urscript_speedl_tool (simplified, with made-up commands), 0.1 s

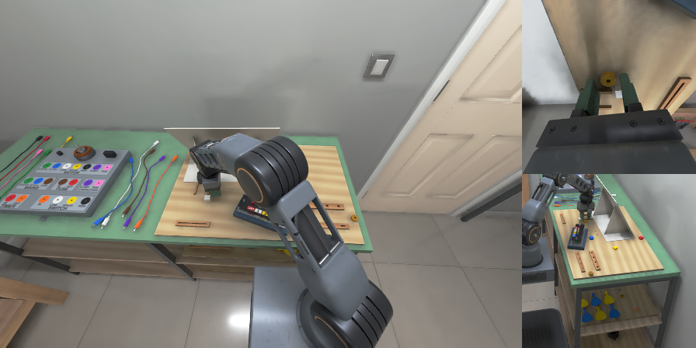R -174 611 434, 0 100 0, 14 0 -99, 35. Base. Head 2 50. Camera 661, 0 77 64, 100 0 0

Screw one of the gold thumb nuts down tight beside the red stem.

speedl(in_tool([0.000, 0.000, 0.000, 0.00, 0.00, 0.00]), a=5)
rq_move(160)
set_base([0.000, 0.000, 0.00])
set_head([0.00, 0.00])
